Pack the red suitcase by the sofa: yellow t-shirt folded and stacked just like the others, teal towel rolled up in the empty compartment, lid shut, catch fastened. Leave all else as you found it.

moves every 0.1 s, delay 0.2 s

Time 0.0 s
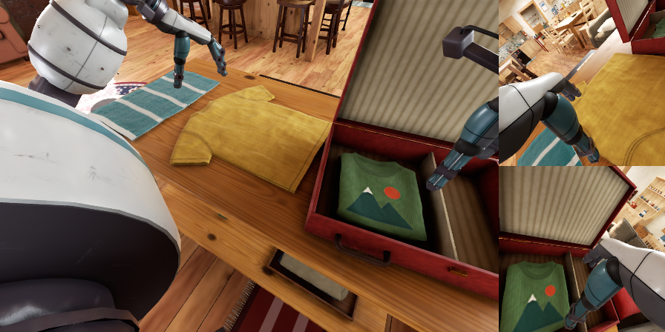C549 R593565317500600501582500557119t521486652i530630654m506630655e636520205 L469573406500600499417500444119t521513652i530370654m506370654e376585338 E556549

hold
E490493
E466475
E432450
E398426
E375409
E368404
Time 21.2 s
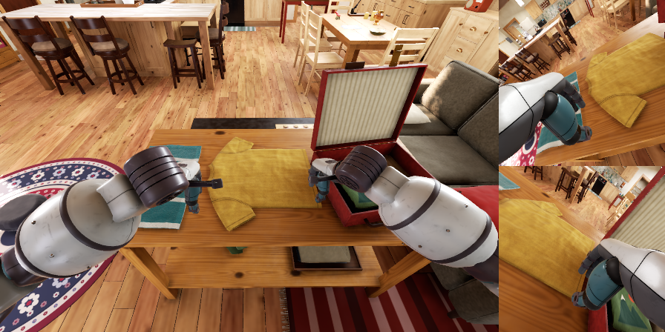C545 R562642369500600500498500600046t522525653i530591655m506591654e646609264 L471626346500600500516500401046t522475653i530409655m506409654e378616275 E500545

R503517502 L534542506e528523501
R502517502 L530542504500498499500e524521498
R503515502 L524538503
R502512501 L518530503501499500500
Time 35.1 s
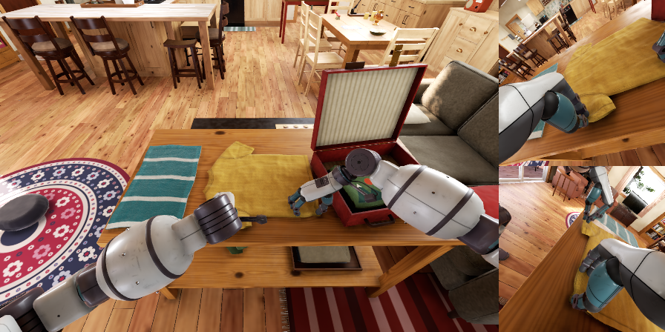C545 R557660361498600500400498501054t522520653i530595654m505595654e648599274 L488655345500600500519500402000t521453654i530438655m507439654e391629271 E500545

R497502500t500504500i500496500m500495500
R497502500t500504500i500496500m500495500
R497502500m500495500
R497502500t500504500i500497500m500495500
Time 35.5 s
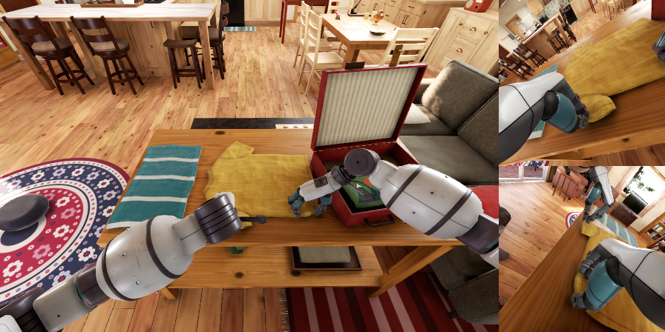C545 R556660361499600500400499501047t521523653i530590654m506589654e648600274 L488655345500600500519500402000t521453654i530438655m507439654e391629271 E500545

R497502500t500504500i500497500m500495500
Rt500504500i500497500m500495500
R498502499t500504500i500497500m500495500
R497502499t500505500i500497500m500495500
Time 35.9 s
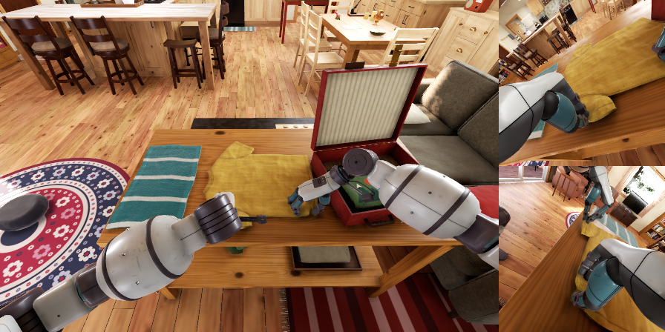C545 R555660361499600500400499501040t521525653i530587654m506584654e647600274 L488655345500600500519500402000t521453654i530438655m507439654e391629271 E500545

Rt500505500i500497500m500495500
R497502500t500505500i500497500m500495500
R497502500t500505500i500497500m500495500
Rt500505500i500497500m500495500
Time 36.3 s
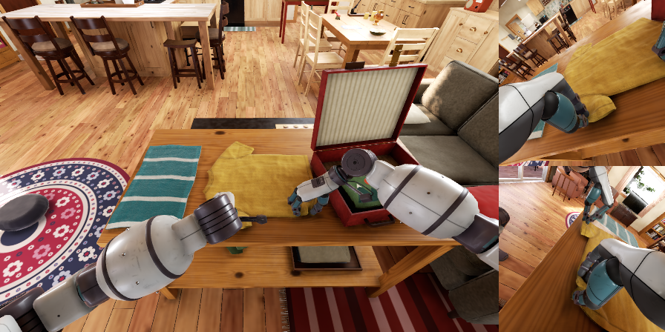C545 R554660361499600500400499501030t521529653i530583654m506577654e647600275 L488655345500600500519500402000t521453654i530438655m507439654e391629271 E500545

R498502499t500505500i500497501m500495500
R497502499t501506500i500497501m500495500
Rt501506500i500496500m500495500
R497502500t501506500i500494500m500495500
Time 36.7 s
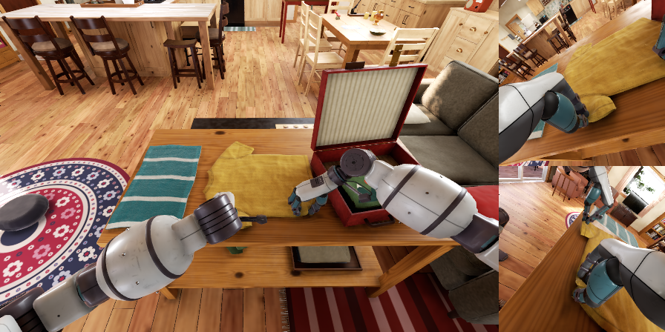C545 R553660361499600500400499501021t521534653i529579655m506571655e647601275 L488655345500600500519500402000t521453654i530438655m507439654e391629271 E500545

R497502500t500506500i500494500m500495500
Rt500506500i500494500m500494500
Rt500506500i500493500m500494500
Rt500506500i500494500
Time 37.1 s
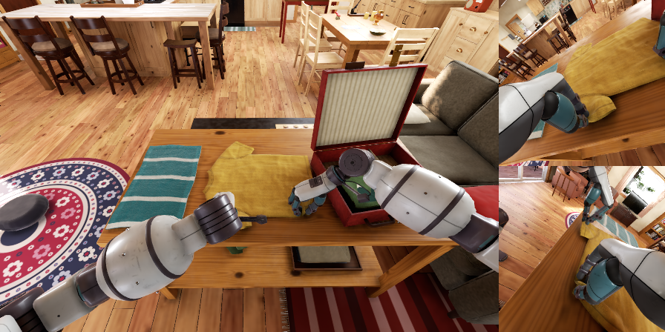C545 R552660361498600500400498501008t521540653i529573655m506565655e646601275 L488655345500600500519500402000t521453654i530438655m507439654e391629271 E500545

Rt500506500i500493500
Rt500507499i500493499
Rt501507498i500495498m501497498
Rt502521493i500487494m501493496
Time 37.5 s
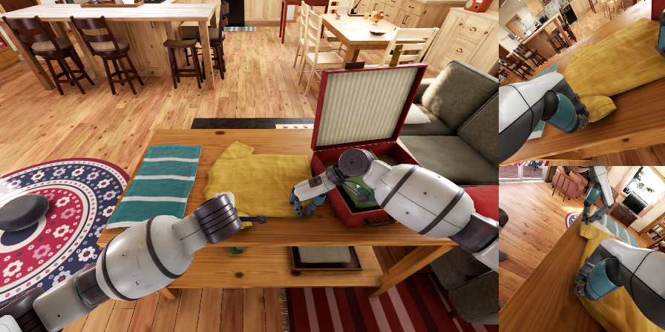C545 R552660361498600500400498501000t521544654i530567656m505562656e646601275 L488655345500600500519500402000t521453654i530438655m507439654e391629271 E500545

Rt504533487i499479491m501489494
R500500499t505538483i498475488m501487492 L499500500499500500500
R500498498i498476489 L499501499
R500494497m502488493 L499501498498501499500
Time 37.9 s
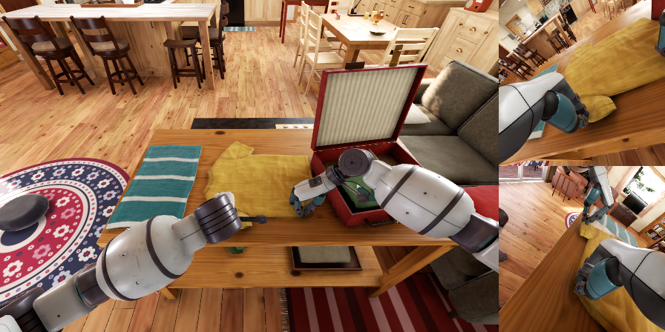C545 R552660361498600500400498501000t521545654i530564655m505561655e646601275 L488655345500600500519500402000t521453654i530438655m507439654e391629271 E500545

R500492496 L499501496497502499500
R500492493m503490495 L498501494495503499500e494495500
R499496491 L497501491495503499500e493495499
R497498489 L496501489495502499500e493496497
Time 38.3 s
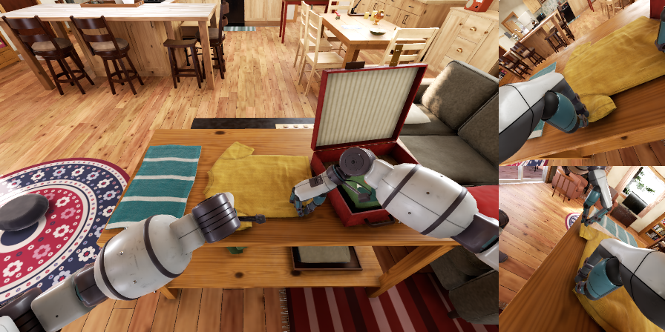C545 R552658360498600500400498501000t521546653i531564655m504559654e647600275 L488655344501600497518497402000t521453654i530438655m507439654e391629270 E500545

R496500488 L496502488496502499500
R495500488 L496501489497502500500
R494500488e504497497 L496501489497501500500
R493500489 L496501489497501500500
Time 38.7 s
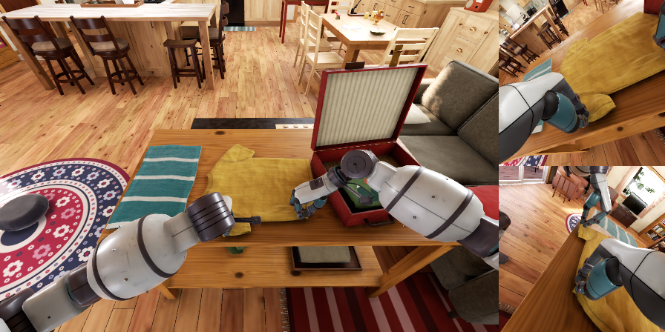C545 R551657355498600500400498501000t521546653i531564655m504559654e649599272 L487656339502600491514490401000t521453654i530438655m507439654e387628269 E500545

R494500489 L496501490497501500500
R493500489 L496500490497501500500
R493500489 L495500490497501500500
R493500489 L495500490
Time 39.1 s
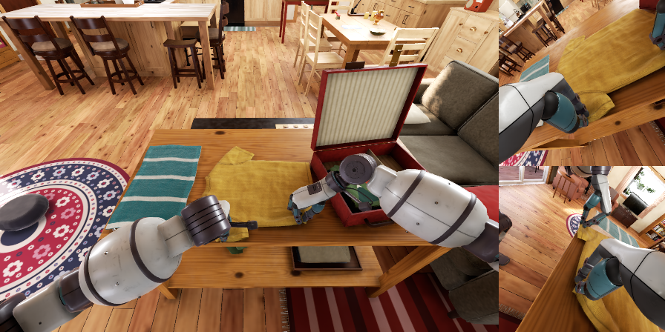C545 R548657351498600500400498501000t521546653i531564655m504559654e650599271 L485656334501599487513487402000t521453654i530438655m507439654e386627267 E500545

R493500490 L496501490498501500500
R494500490 L497501491
R494500492 L497500493498501499500
R496500494 L498500495
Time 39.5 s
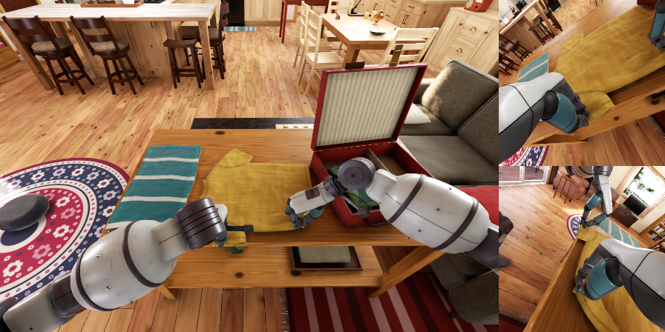C545 R545657346498600500400498501000t521546653i531564655m504559654e651599270 L483656330501599484511484402000t521453654i530438655m507439654e383627264 E500545

R497500497 L498500497499500500500
hold
hold
R500500500
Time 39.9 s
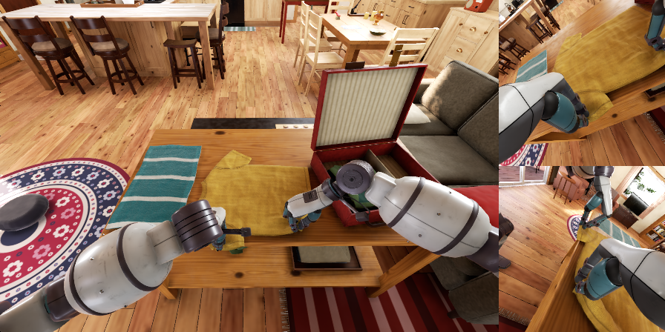C545 R544657344498600500400498501000t521546653i531564655m504559654e651599269 L483656328502598483511483402000t521453654i530438655m507439654e382626264 E500545

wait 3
R500499500499500500500 L500497502
R500497501498500500500 L500493504499501500500
R501495502497500500500 L500488507497501500500e501494511
R501493503496501500500 L500485509496501500500e503493515
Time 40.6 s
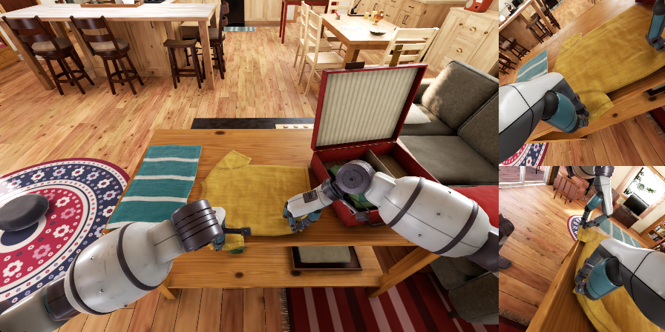C545 R544657344498600499400498501000t521546653i531564655m504559654e651599270 L482655329502598482511482402000t521453654i530438655m507439654e383626265 E500545

R501493504495501499500 L501482512496502499500e504494517
R501493505495501499500 L501482513496502499500e506495518
R501492506495500499500 L501482515495502499500
R502491507495501499500 L500482517495502500500
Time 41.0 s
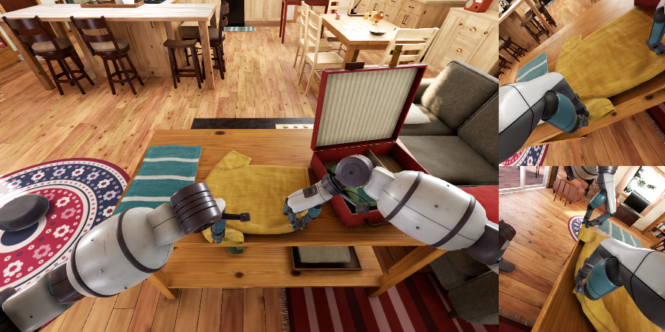C545 R544654345499600493400499502000t521546653i531564655m504559654e649599272 L483649333502597477508477403000t521453654i530438655m507439654e384624271 E500545

R501494507494501500500 L500485519495502500500
R501495508493501500500 L501486521495502500500
R502495509493500500500 L501488522495503500500
R502496510493501500500 L501490522495503500500
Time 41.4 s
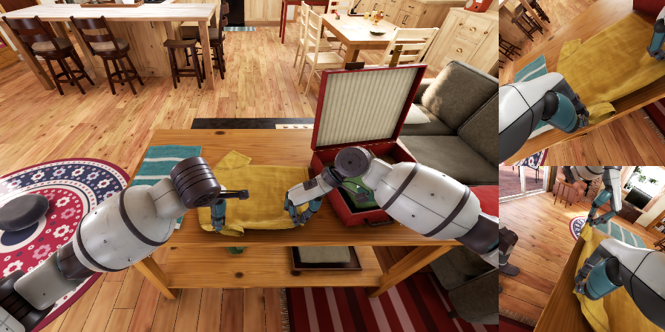C545 R545651348499599485400500503000t521546654i531564655m504559654e647599277 L483642340502595470506470405000t521453654i530438655m507439654e388621279 E500545

R502496511493501500500 L500491522496503500500e502484521
R501496511494501500500 L501492522496502499500e497478524
R502497512494500500500 L501493524496502500500e498478523
R501499512494500500500 L501495524496503500500e500480521
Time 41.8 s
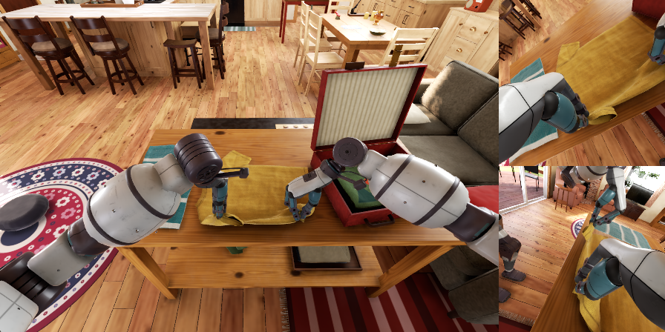C545 R546649352499597476400500504000t521546654i531564655m504559654e643599281 L483638349500593464502464407000t521453654i530438655m507439654e389616288 E500545

R501498512493500500500 L501495524496503500500e500478521
R502499511493501500500 L500497524496503499500e502482519
R502500511493501500500 L501500524496502499500e507490515
R502500512494500500500 L501501524496503500500
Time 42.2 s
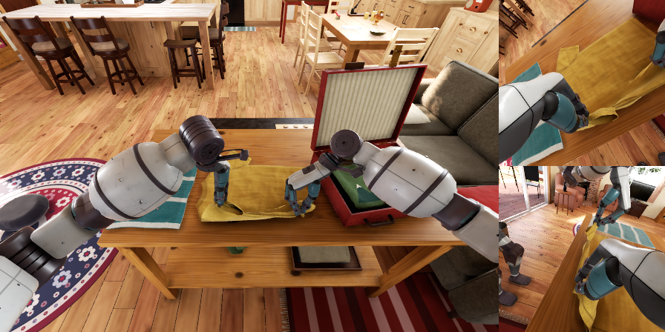C545 R546649356498594467400500504000t521546654i531564655m504559654e639599287 L483637358499591458498458409000t521453654i530438655m507439654e390608296 E500545

R501502512494500500500 L501504524496503500500
R501503511494500500500 L501507523497503500500
R502503512494500500500 L501508523497502500500
R501503511494500500500 L501508522497502500500
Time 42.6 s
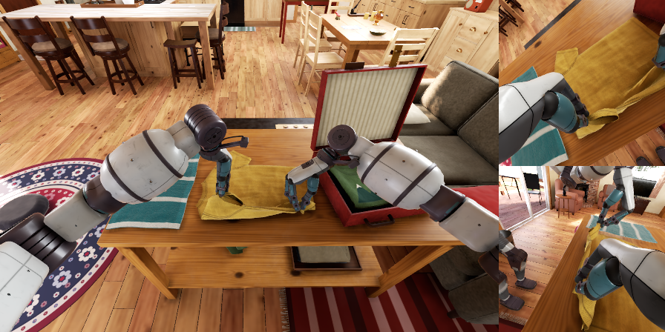C545 R546649360498591460400500505000t521546654i531564655m504559654e635600290 L483638366497589454495453412000t521453654i530438655m507439654e393606300 E500545

R501505510493500500500 L500509522497502500500
R501505510493500500500 L501510522497503500500
R501505511494500500500 L501511522497503501500
R501505510494500500500 L501512521497502501500
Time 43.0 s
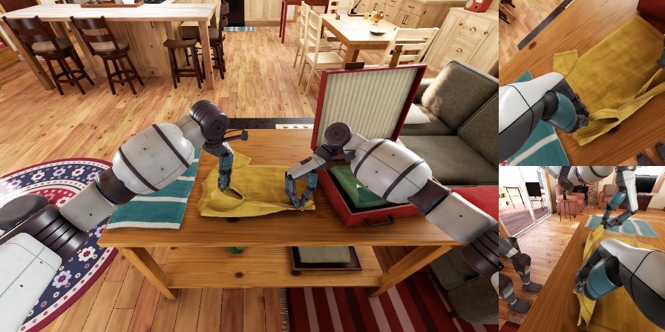C545 R547650364498587450400500504000t521546654i531564655m504559654e629601297 L484642376495586449492449415000t521453654i530438655m507439654e400605306 E500545

R501506509494500500500 L501512520498502500500
R501505508494500500500 L500513520498502500500
R500505508495500500500 L501515518
R500506507495500500500 L501516517499501500500
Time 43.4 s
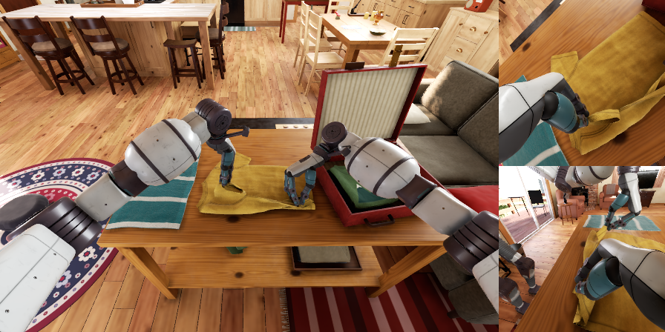C545 R547652368497582443400500505000t521546654i531564655m504559654e623601301 L484647384493584445489445417000t521453654i530438655m507439654e406604310 E500545

R500507506495500500500 L501515514499501500500
R501506505496500500500 L501513512499501500500
R501504504497500500500 L500510509499501501500
R500503503 L500507506
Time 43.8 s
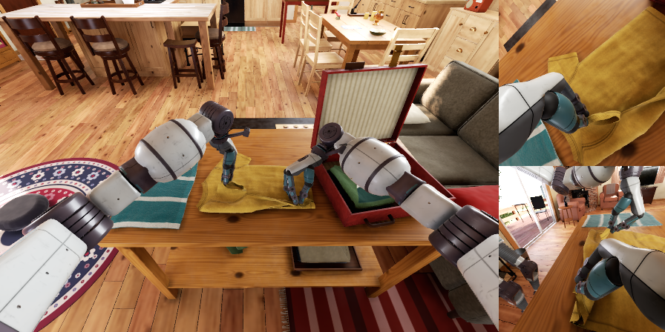C545 R548654370497578437400500505000t521546654i531564655m504559654e618602304 L484652390492582443488443419000t521453654i530438655m507439654e411603313 E500545

R500501501499500499500 L500503503
hold
R500500500500500500500
hold
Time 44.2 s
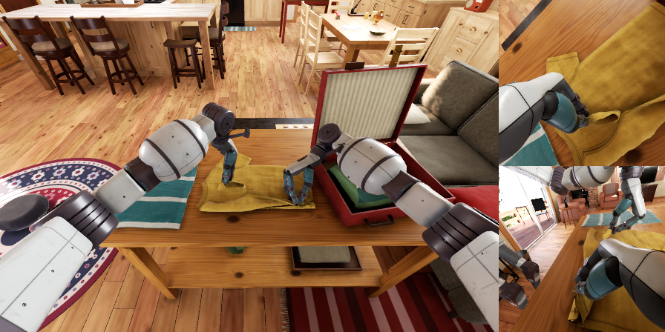C545 R548655370497577436400501505000t521546654i531564655m504559654e617602305 L484654392491582443488442419000t521453654i530438655m507439654e412603313 E500545

hold
hold
R500497497501500500500
R500495494503500500500
R500493490506500500500e519496489 L500499499
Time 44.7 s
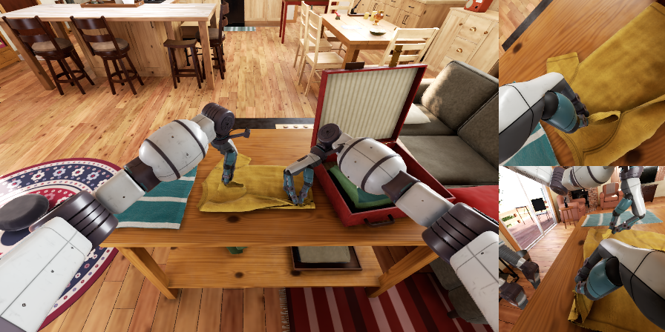C545 R548655371497577436400500505000t521546654i531564655m504559654e617602305 L484654392491582443488443419000t521453654i530438655m507439654e412603313 E500545

R499492487508500500500 L500499498
R498491484510500499500 L500499497
R498492483510500499500
R499492483510500500500 L500500498
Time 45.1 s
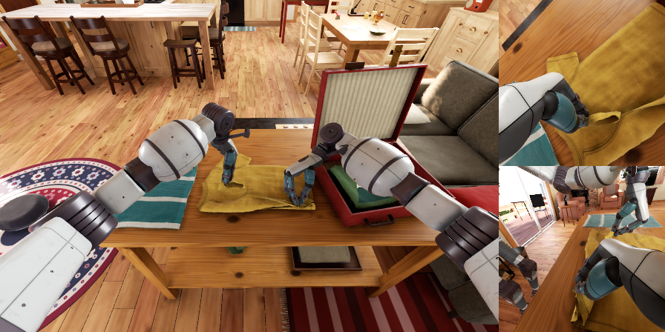C545 R547653367497582443400500505000t521546654i531564655m504559654e625601300 L484654391491582443488443419000t521453654i530438655m507439654e412603313 E500545

R499494483510500500500 L501500498
R498496482511500500500 L501500497
R498497482511500500500 L500500497
R499499481511500500500 L499500497
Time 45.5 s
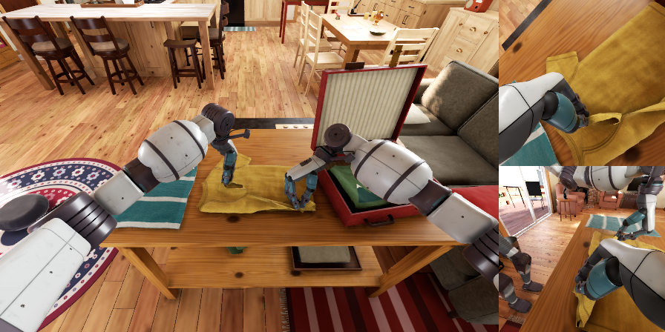C545 R547650361499589454400501504000t521546653i531564655m504559654e632600294 L484654390491582443488443419000t521453654i530438655m507439654e411604313 E500545

R499502482510500500500 L500500497
R498504482510499500500 L500500496
R498506482511499500500 L500500496
R498507482511499500500 L499501496e495499499
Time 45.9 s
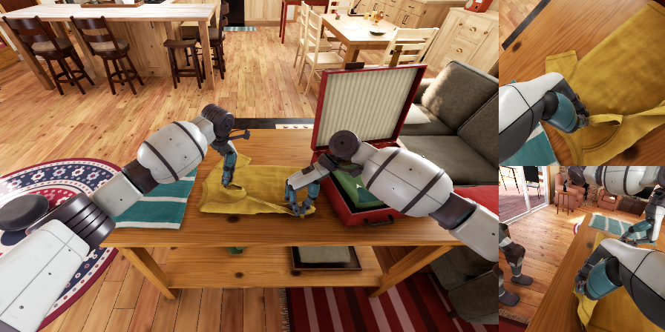C545 R546651354499595470400501504000t521546653i531564655m504559654e642600283 L484654389491582443488443419000t521453654i530438655m507439654e411604312 E500545

R499508483511499500500 L499500496
R499510485510499500500 L499501495
R499512487510499500500 L500501496
R499513489509499500500 L499502496
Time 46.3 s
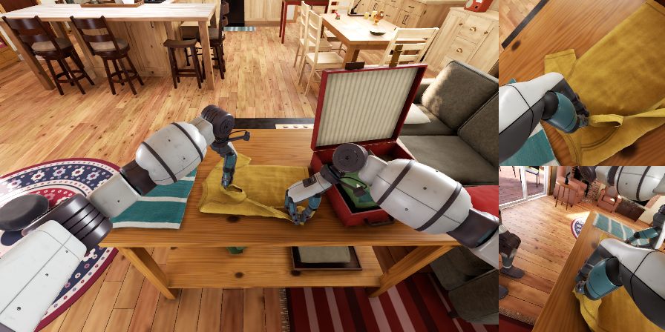C545 R545653348500599485400500503000t521546653i531564655m504559654e647599275 L484654387491582443488443419000t521453654i530438655m507439654e409604311 E500545

R499512491508499500500e508498487 L499502496
R500509494506499500500
R500507497504499500500 L500501498
R500504499502500500500
